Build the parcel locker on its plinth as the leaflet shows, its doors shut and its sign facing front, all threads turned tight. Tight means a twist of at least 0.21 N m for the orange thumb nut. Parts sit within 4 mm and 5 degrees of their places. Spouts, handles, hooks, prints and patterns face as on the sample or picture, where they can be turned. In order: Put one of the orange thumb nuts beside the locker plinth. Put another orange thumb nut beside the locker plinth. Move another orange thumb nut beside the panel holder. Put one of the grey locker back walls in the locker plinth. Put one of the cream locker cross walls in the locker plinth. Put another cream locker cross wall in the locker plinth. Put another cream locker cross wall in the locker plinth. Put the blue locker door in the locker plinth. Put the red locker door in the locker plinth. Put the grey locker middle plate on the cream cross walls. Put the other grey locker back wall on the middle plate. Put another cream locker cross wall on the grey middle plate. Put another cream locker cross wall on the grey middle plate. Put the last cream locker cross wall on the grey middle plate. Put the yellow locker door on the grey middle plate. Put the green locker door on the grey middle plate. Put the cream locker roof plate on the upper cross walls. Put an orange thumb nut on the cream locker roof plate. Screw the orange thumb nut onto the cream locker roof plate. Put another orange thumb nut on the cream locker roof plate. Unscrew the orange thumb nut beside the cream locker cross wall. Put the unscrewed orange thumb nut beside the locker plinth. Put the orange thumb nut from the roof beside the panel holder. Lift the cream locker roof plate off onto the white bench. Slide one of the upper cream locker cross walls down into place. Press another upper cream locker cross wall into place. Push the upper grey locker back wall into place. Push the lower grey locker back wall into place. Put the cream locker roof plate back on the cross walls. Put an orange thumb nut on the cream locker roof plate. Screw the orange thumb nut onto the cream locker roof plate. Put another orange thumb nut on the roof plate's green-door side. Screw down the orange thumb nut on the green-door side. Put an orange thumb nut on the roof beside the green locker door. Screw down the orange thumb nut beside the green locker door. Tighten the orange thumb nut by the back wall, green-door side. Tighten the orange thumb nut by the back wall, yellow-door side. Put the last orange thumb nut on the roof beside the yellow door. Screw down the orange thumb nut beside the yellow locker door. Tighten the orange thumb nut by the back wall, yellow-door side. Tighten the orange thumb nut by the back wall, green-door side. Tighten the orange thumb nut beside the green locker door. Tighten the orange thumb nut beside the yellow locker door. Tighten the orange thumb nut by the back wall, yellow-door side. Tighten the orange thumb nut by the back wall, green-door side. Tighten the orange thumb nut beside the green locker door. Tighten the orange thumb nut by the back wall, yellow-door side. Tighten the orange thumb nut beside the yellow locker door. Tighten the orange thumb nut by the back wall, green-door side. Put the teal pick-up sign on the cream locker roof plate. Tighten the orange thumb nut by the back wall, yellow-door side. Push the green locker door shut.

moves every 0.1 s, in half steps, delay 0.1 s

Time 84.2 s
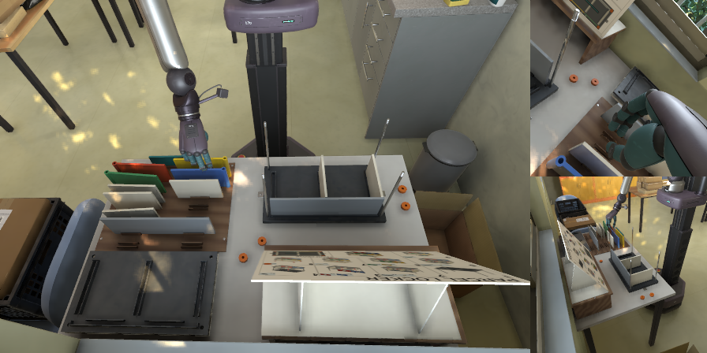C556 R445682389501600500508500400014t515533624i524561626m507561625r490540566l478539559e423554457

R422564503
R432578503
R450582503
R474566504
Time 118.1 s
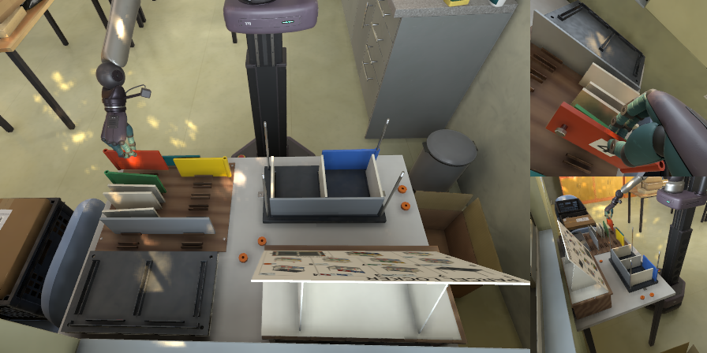C556 R385683409500600500491500400003t515537624i524555626m506555626r491540558l479540553e405582507

R578378503
R596390504r500501499l500501499e534356489
R606398504500498502500e546352475
R616408504500498504500e563344453
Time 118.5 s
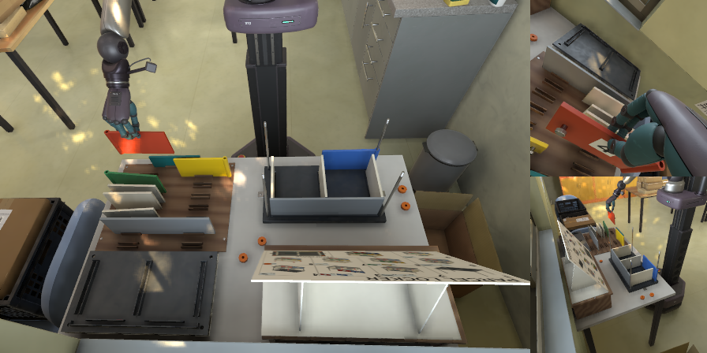C556 R400663409499600500491500400003t515537624i524555626m506555626r490541557l478541552e411557505

R622418504502498506500r500501499l500501499e583340434
R628426504502498504500e606342414
R634432505502498504500
R634438507500498504500
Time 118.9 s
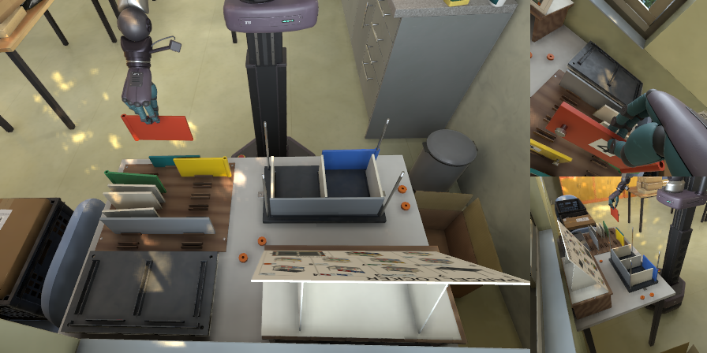C556 R420651410496600501493500400003t515537624i524555626m506555626r490542556l478542551e427529491

R636442507500498504500
R636446507500498504500
R638450507
R638454507500498504500
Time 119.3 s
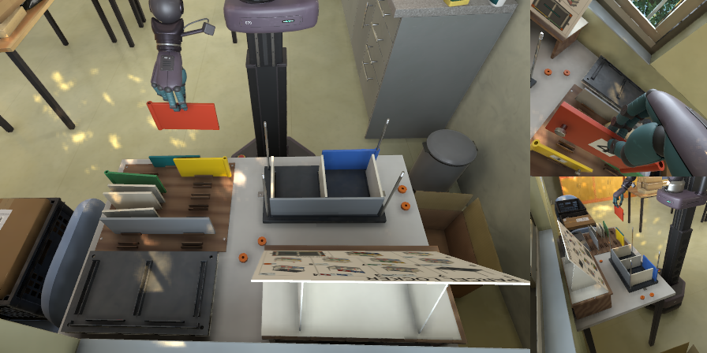C556 R440642410494600500494500400003t515537624i524555626m506555626r490542556l478542551e447515481

R640458507500498504500
R640460507500498504500
R640462505500498504500
R630468506e608478524
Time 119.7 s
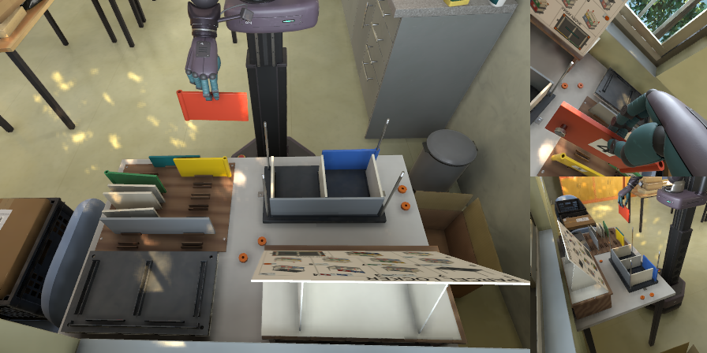C556 R466635411491600500494500400003t515537624i524555626m506555626r490542556l478542551e477504477

R616474506500498502500e585486528
R606480506502498502500e567490527
R598484504e560494523
R596486504500498502500e552496521
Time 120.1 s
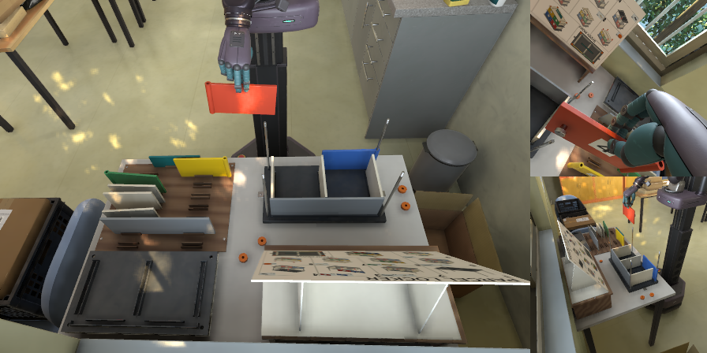C556 R485631412489599500495500400003t515537624i524555626m506555626r490542556l478542551e491502481

R598490504500498502500e548498515
R608494506500498504500e544500507
R618504506e544506491
R620524508502500504500
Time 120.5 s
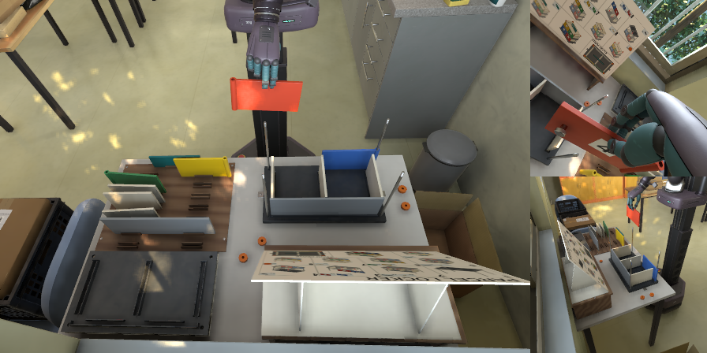C556 R502630412487599500497500400003t515537624i524555626m506555626r490542556l478542551e498502483

R610542508
R580560506
R550562505
R522546502
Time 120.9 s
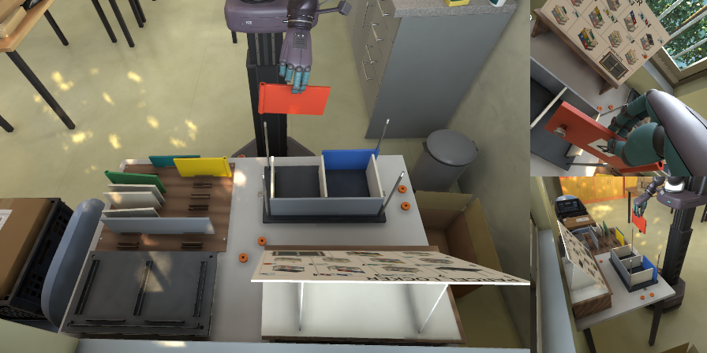C556 R518638413486599501496500400003t515537624i524555626m506555626r490542556l478542551e508506472

hold
hold
hold
hold
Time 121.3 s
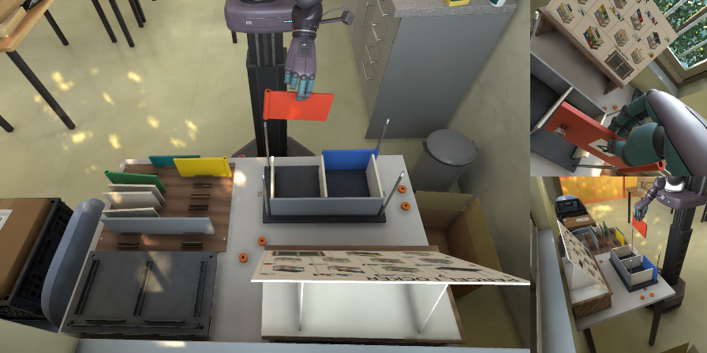C556 R519641413486599501496500400003t515537624i524555626m506555626r490542556l478542551e510507468

hold
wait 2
R494498504
R492500504
hold
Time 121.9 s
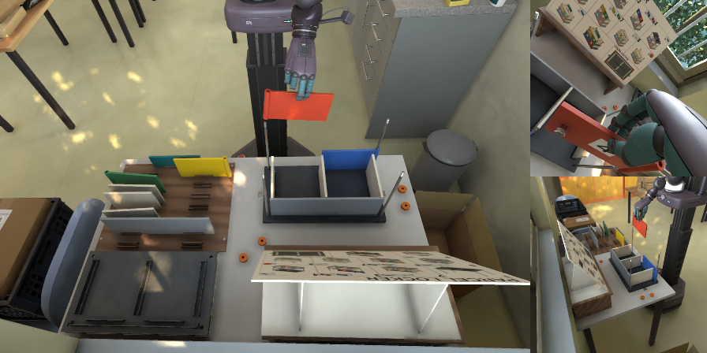C556 R519642413486599501496500400003t515537624i524555626m506555626r490542556l478542551e510507468

hold
hold
R498504504496500502500
R500510504492502504500
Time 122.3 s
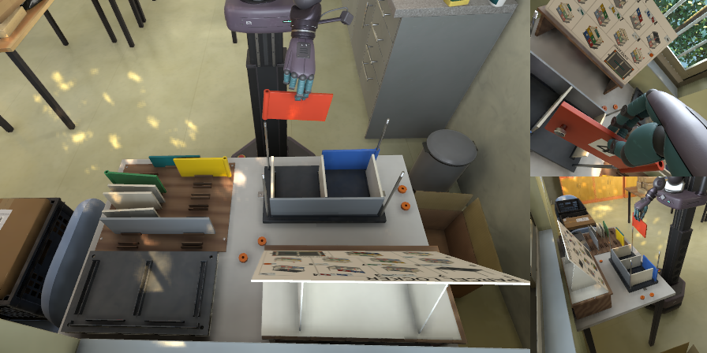C556 R518642413486599500496500400003t515537624i524555626m506555626r490542556l478542551e510508468

R502514504490502504500
R502514502492502504500
R500512502
R498512502
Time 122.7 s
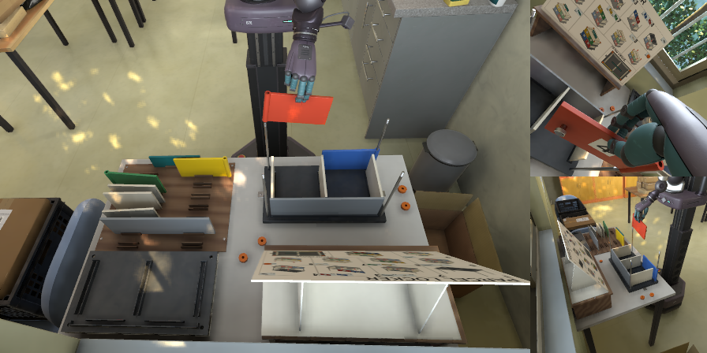C556 R519644413484599496495495400003t515537624i524555626m506555626r490542556l478542551e513510464

R498510502
R496508502
R496508502
R494506504
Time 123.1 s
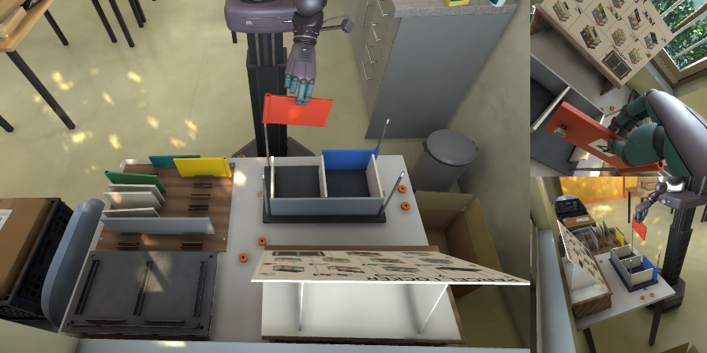C556 R519646413483599496495495400003t515537624i524555626m506555626r490542556l478542551e514511462

R492502504500500496500
R490498504500500492500
R486494502500500486500
R484492502498500484500t501513496m500492496r499501500
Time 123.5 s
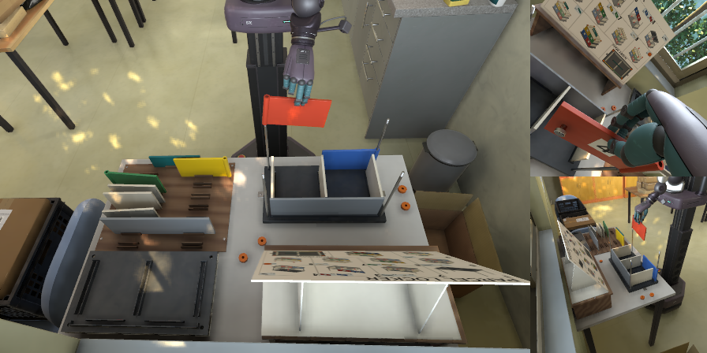C556 R518647413487599496495495400003t515537624i524555626m506555626r490542556l478542551e511511461

R486494502
hold
hold
hold
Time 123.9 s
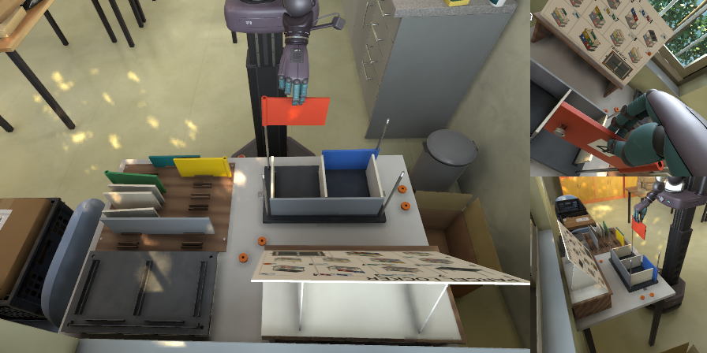C556 R516646413492600495495495400003t515537625i524554625m507555626r489543556l478542551e508510461

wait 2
R494500502500502496500
R492506502502502492500
R492514502502502492500
R494520502
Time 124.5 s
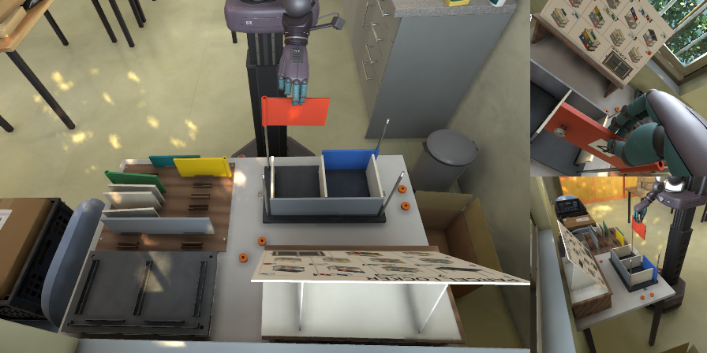C556 R516647413495600496494496400003t515537625i524554625m507555626r489543556l478542551e507511459

R496516502
hold
hold
hold
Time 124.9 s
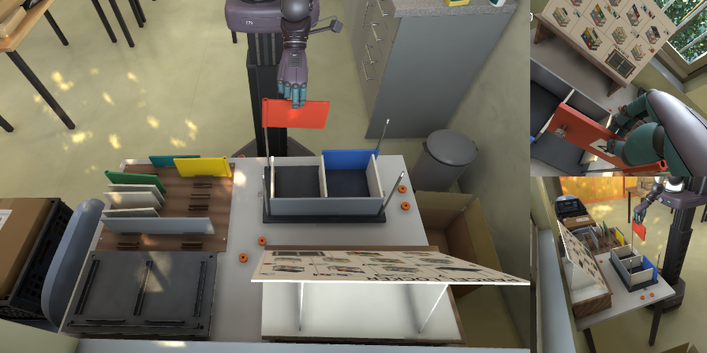C556 R516649413496600496494496400003t515537625i524554625m507554625r489543556l478542551e507512456

R490488502500500492500
R490478502500498484500
R490480502500498484500
R494490504
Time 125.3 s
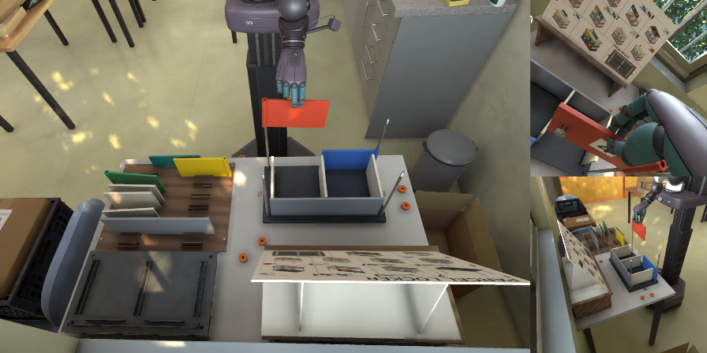C556 R516647413501600497494497400003t515536625i524554625m507554625r489543556l478542551e502510458

R498504504
R500510502
R498512502
R498512502
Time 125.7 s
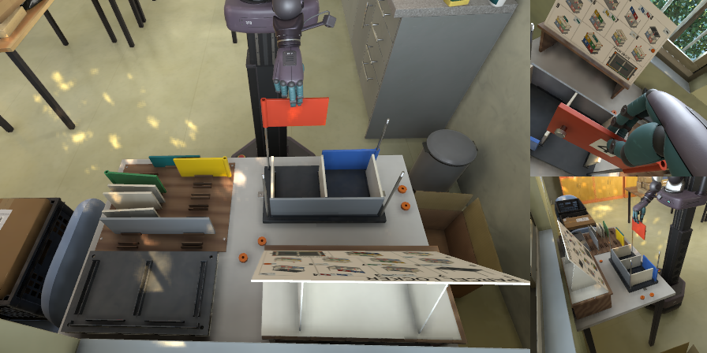C556 R515648413504600497494497400003t515536625i524554625m507554625r489543556l478542551e501511456

hold
R498504502i499494498m499494497
hold
hold
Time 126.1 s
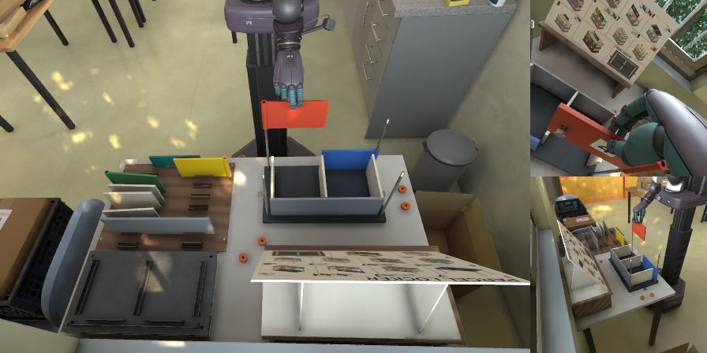C556 R515649413504600497494497400003t515536625i524554625m507554625r489543556l478542551e501512455

hold
R494518502
R492542504498498498500
R494570504
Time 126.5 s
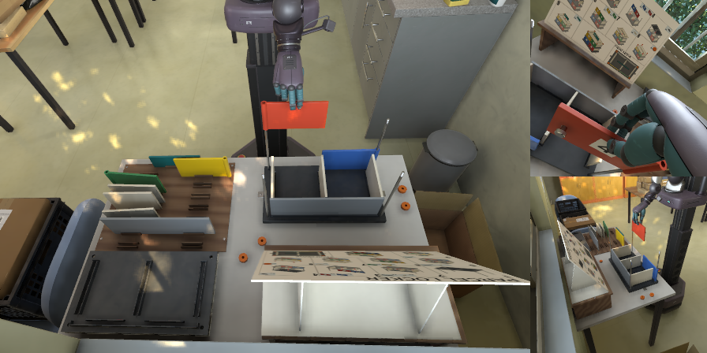C556 R515652413504600496495497400003t515536625i524554626m506555625r489543556l478542551e501515451

R496588502
R498602500500500498500
R498608502
R498610504
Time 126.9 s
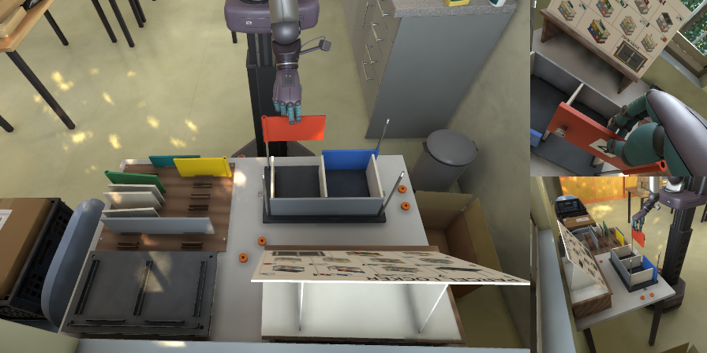C556 R515668412505600497495497400003t515536625i524554626m506555625r489543556l478542551e502531432

R498610504
R498610504
R498610502
R498606502
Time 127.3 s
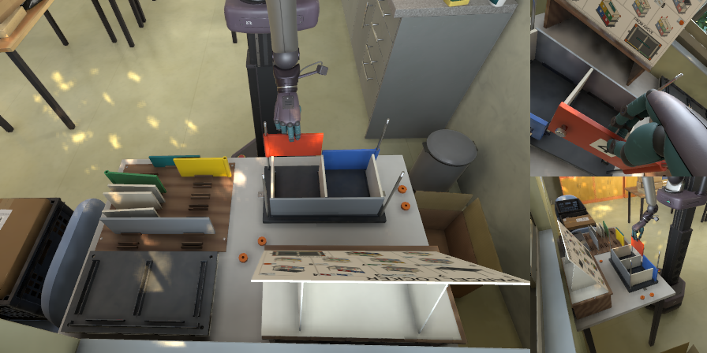C556 R515687413505600497495497400003t515536625i524554626m506555625r489543556l478542551e504553419

R498600502
R498580502
R498556502
R498530502
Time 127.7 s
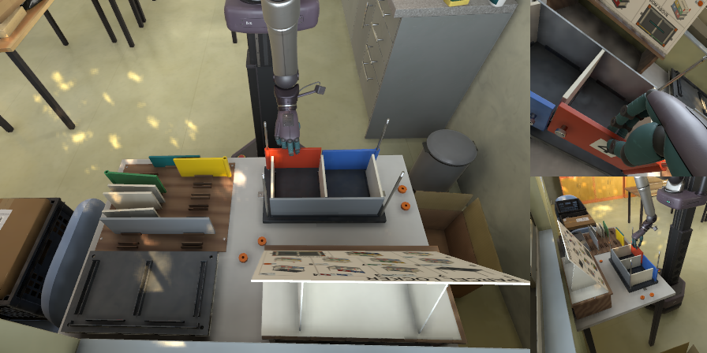C556 R515702413505600497495497400003t515536625i524554626m506555625r489543556l478542551e505569413

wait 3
Rt500510497i499495498m500496498
Rt500504499i500498499m500498499
Rt500499500i500501500m500501500
Rt500497500i500503500m500503500
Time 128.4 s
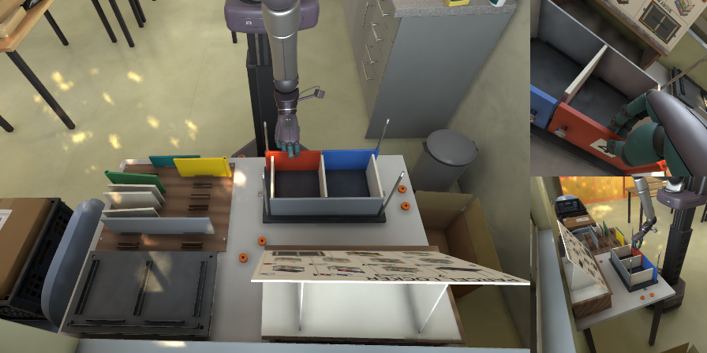C556 R515703413505600496495497400005t515536625i525555626m506555625r489543556l478542551e505571413

Rt500495500i500505500m500505500
Ri499507500m500506500r500500503l501498502
Rt500498500i499504500m500504500r500499504l500499503
Rt500501500r500498507l501498505
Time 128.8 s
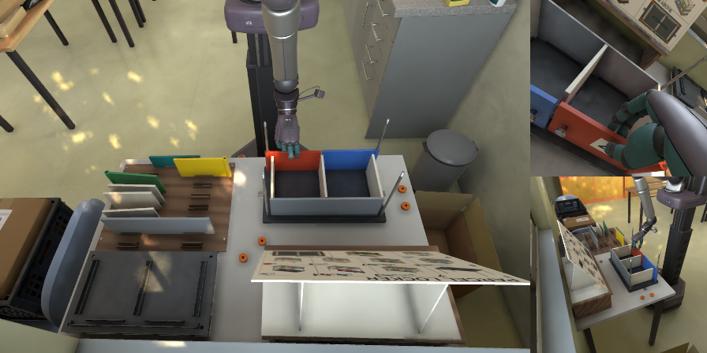C556 R515704413505600496495497400015t515531625i524561626m506561625r490542558l478541553e505571413

R498494502l500499503
R498472502r500500503
R498442502r500500502l501499503
R498408502r500500502
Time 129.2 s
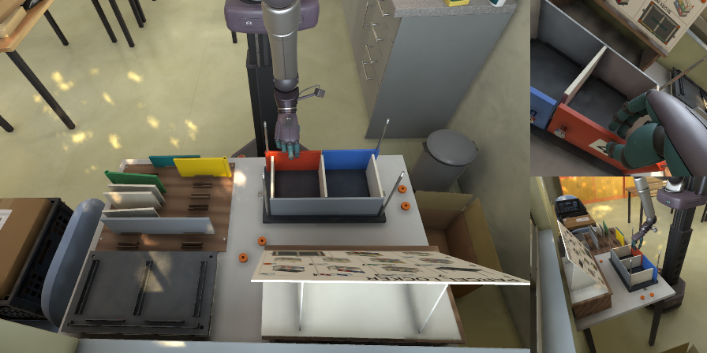C556 R515701413505600496495497400014t515532625i524561626m506562625r490541563l478540556e505570413

R498384502
R500372502r500500502l500500502
R500368502r500499501
R500368502
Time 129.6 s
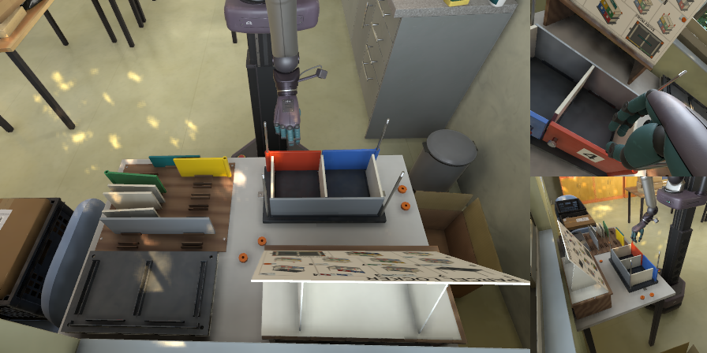C556 R515680413505600496495496400014t515533625i524561626m506562625r490541566l478539559e504545423

R498372502
R498388504
R498412504
R498446504
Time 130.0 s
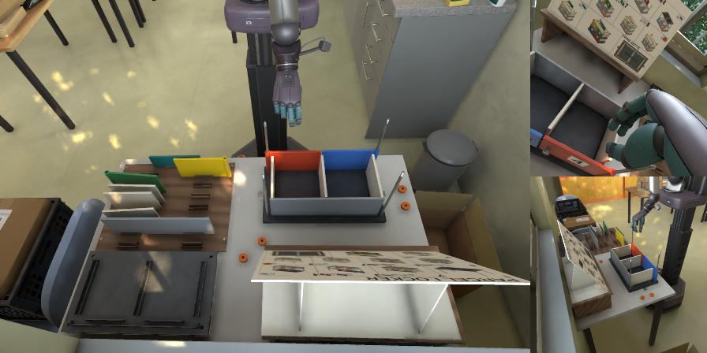C556 R515660413505600496495496400014t515533625i524561626m506562625r490540566l478539560e501523440

R498474502
hold
hold
hold
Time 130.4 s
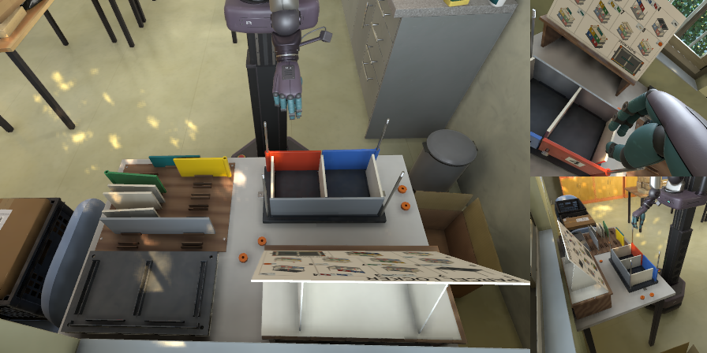C556 R515657413505600496495497400014t515533625i524561626m506562625r490540566l478539560e501520444

R498498502
Rt500495501i500506502m500496498
Rt499482502i498521503m499486485
Rt500467501i496534501m499480466
Rt500462497i492536496m499487457
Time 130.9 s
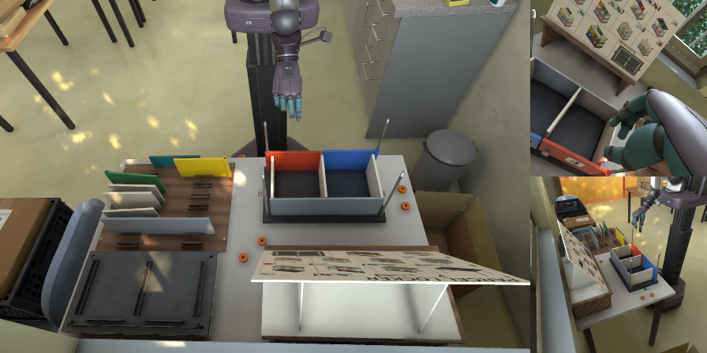C556 R515657413505600496495497400033t514516627i522582629m505547609r490540566l478539560e501520444

Rt501472496i495524495m501497466
Ri495511496m501502483
Rm501501494
hold
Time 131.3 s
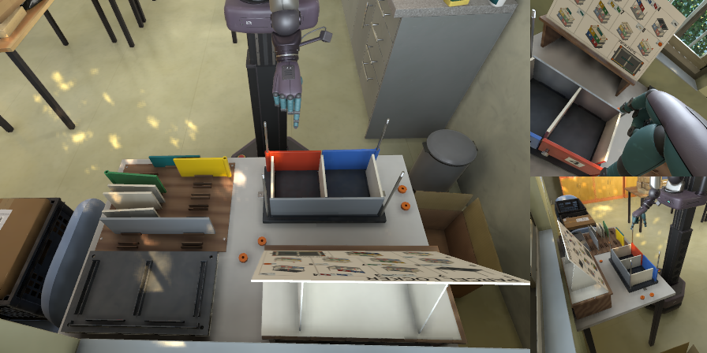C556 R515657413505600496495497400069t515489623i515602625m506544575r490540566l478539560e501520444

Ri500504499
hold
B506496500
B516488500
B527478500
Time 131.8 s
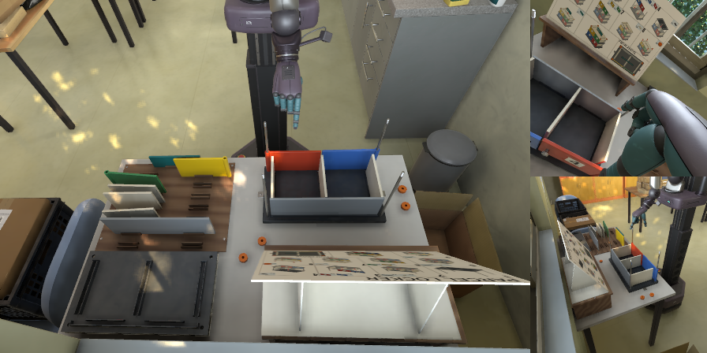C556 R514657412505600496495496400071t515488623i515605624m506543574r490540566l478539560e499520441

B536470499
B544465499
B549462500
B550461500
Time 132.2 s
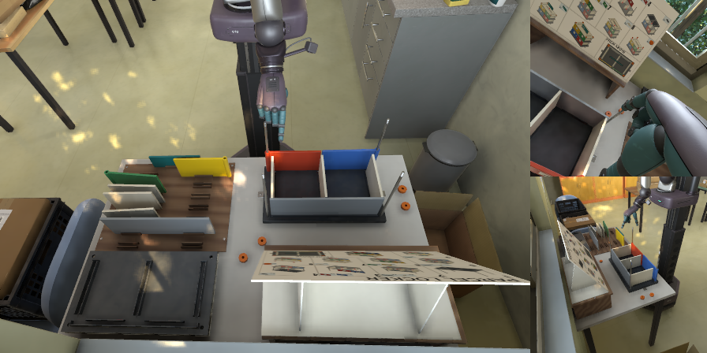C556 R500657396505600496495496400072t515488623i515606624m506543574r490540566l478539560e484520424

B548462500
B543465499
B537470500
B528477500
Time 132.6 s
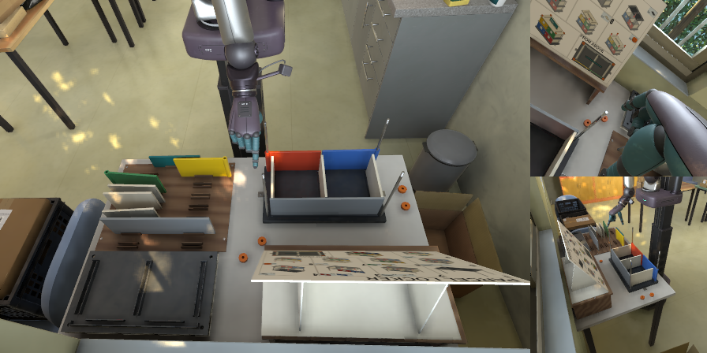C556 R486657378505600497495497400072t515488623i515606624m506543574r490540566l478539560e472520410

B518486500
hold
hold
hold
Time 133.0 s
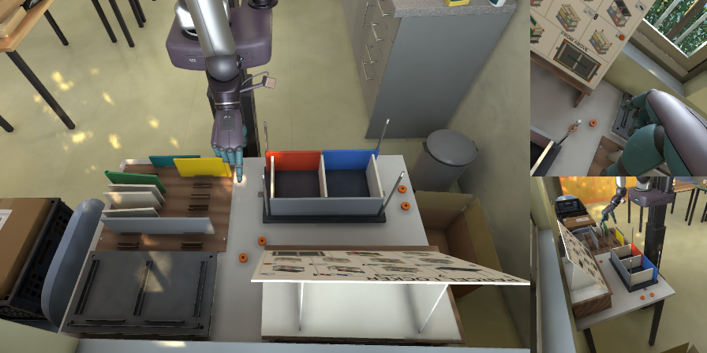C556 R478657370505600496495497400072t515488623i515606624m506543574r490540566l478539560e465519402

hold
hold
hold
hold
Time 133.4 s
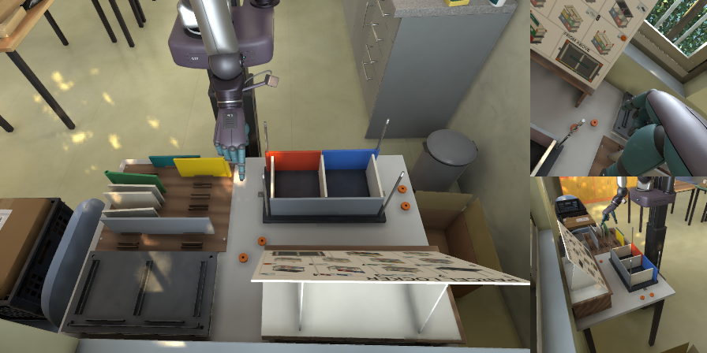C556 R479657371505600496495497400072t515488623i515606624m506543574r490540566l478539560e465520402

hold
R496500500500502500500t500501500i500499500
R480512486500510500500t500511501i500489501
R458524469500522500500t500515501i500484500
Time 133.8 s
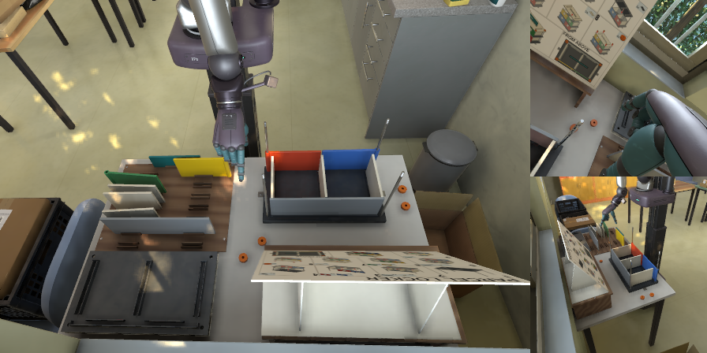C556 R479657371505600496494497400070t515489623i515604624m506543574r490540566l478539560e465520401

R437538453502536500500t500514498i500484495
R423546441502544500500t500511492i500485486
R415552435502548500500t500513484i500488484
R413554433502550500500t500510485i501490489
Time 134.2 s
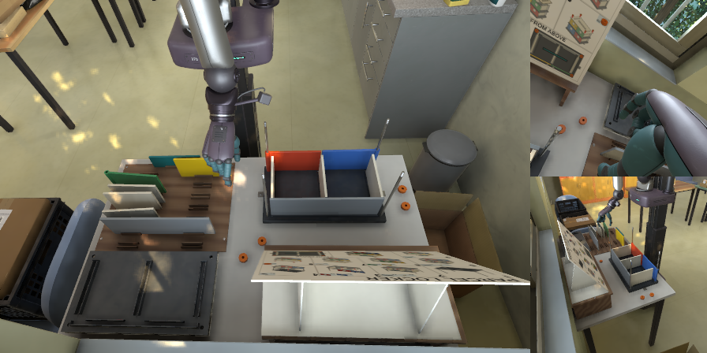C556 R469664362504600497474498403040t516508620i515581615m506543574r490540566l478539560e463527394

R413554433502550502500t501511490i502490496
R413552433502550502500t500504498i500501500
R415552433502550502500t500505498i500498498m500500498r500501499l501500499
R415552433502550500500t500504499i500497499m499500500r500501500l501500500
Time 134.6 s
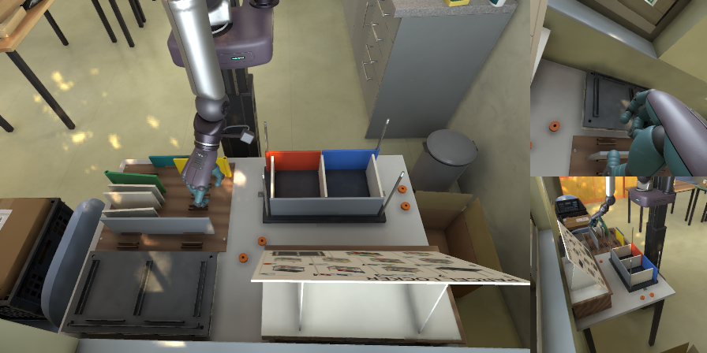C556 R454673350503600497448499415025t516519608i517574608m506543574r490540566l478539560e463536386

R415554433500550500500m500500501
R413554433500550502500t501502500m500500501r500500501
R413554433502550502500t501502500e527576460
R415554433502550502500t500501500e517580462
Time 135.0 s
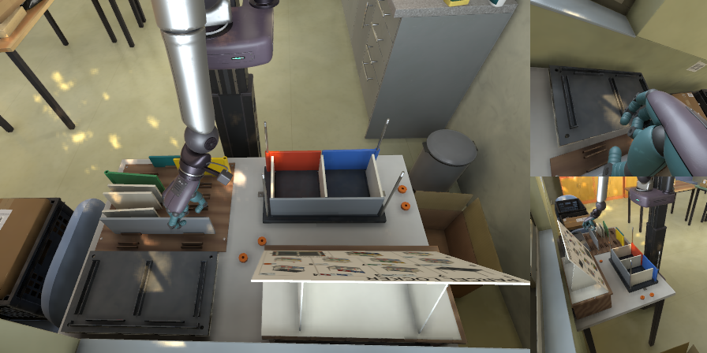C556 R440683339502600497425500434019t517523607i517570607m506543574r490541566l479539560e467547379

R417554431502550500500t500501499i500497499m500500499r500500499l500500499e481580462
R417556433500550500500t500499500i500500501m501500500r500500499l500501500e441580463
R417556435500550500500t500501500m500500501l500501500
R417558439502550500500m500500501l500500501
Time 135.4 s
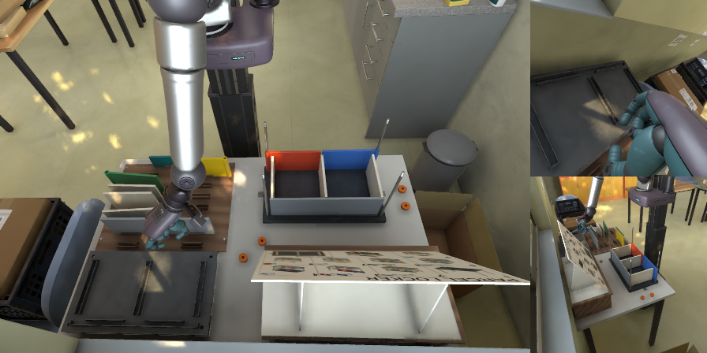C556 R426692326501600498409500458018t517524606i517569608m507543574r490540566l479539559e460561373

R419558441502550500500t500501500r500500501
R421560441502550500500i500500499
R425562443502550500500
R431562447502546500500
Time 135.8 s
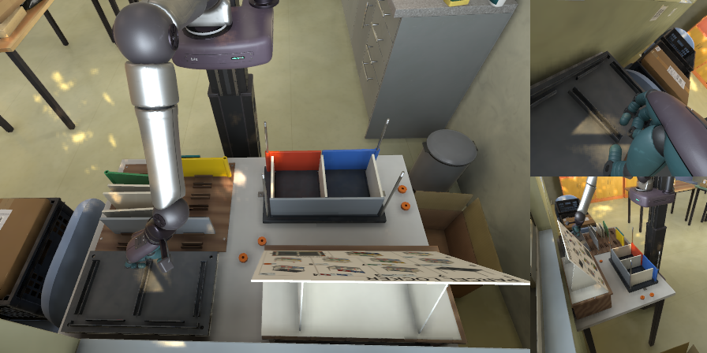C556 R412702316500600499401500486017t517525606i517569608m506543575r490540566l478539560e444579370

R443560457500532500500
R459554469
R474536482
R490518492
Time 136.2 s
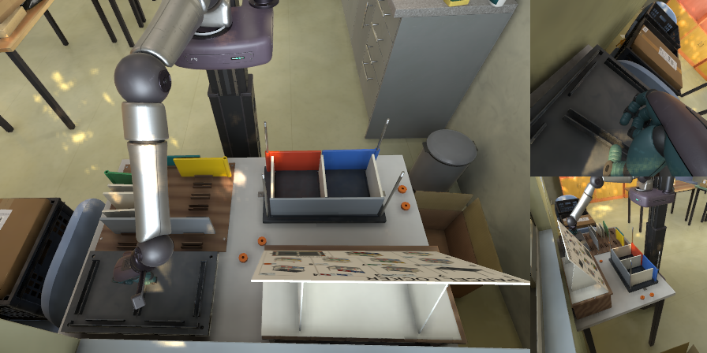C556 R404712309500600501400500503017t517525606i517569607m506543575r490540566l478539560e439594371

R496504498
hold
hold
R500498502500500500500
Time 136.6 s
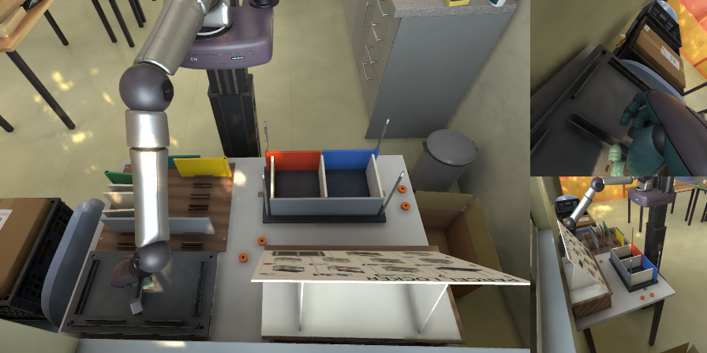C556 R402714308500600500400500503017t517525606i517569607m506543575r490540566l478539560e438599371

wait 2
R502510502
R504522500
R504528502
R502528502
R500524502
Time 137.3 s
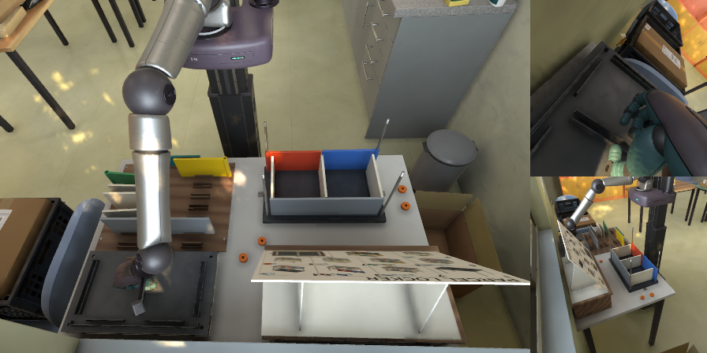C556 R403718308500600500400500503017t517525606i517569607m506543575r490540566l478539560e439603372

R500524502
R500516502
hold
hold
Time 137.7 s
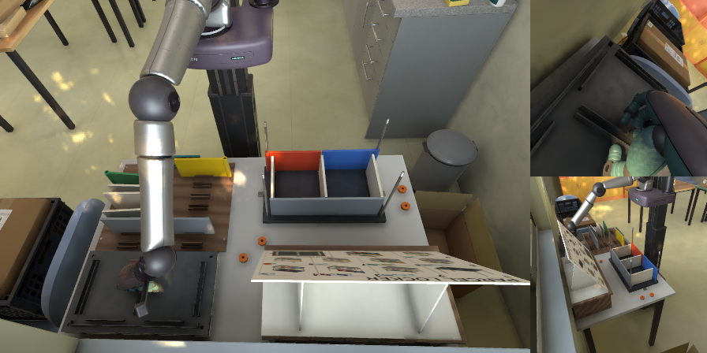C556 R403721308500600500400500503017t517525606i517569607m506543575r490540566l478539560e439608373

hold
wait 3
R502498504
hold
hold
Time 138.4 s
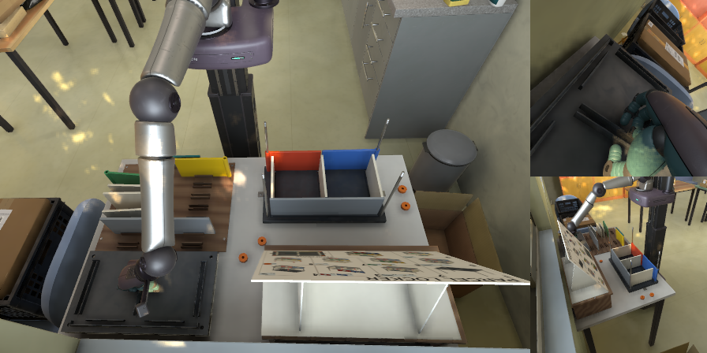C556 R403722308500600500400500503017t517525606i517569607m506543575r490540566l478539560e439608373

hold
Rt501505500i501495500
hold
hold
Ri500496500
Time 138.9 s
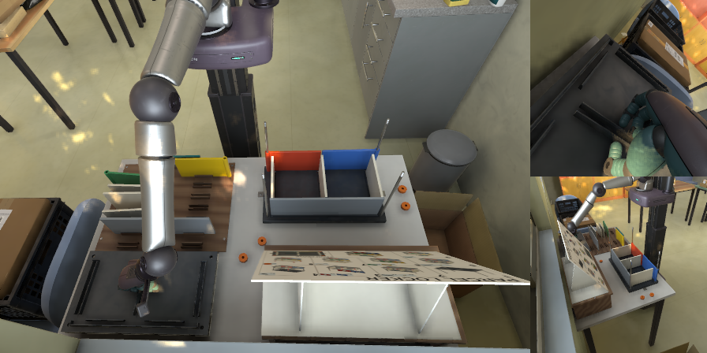C556 R403722308500600500400500503010t518529606i518565607m506543575r490540566l478539560e439607372

R500498502t500501500i500496501
Rt500501500i500496501
Rt500503500
Rt500504500i500501499
Rt500503498i501495497m500500499r500500499l500500499
R500500502t501511494i502487493m500500497r500500497l501500497
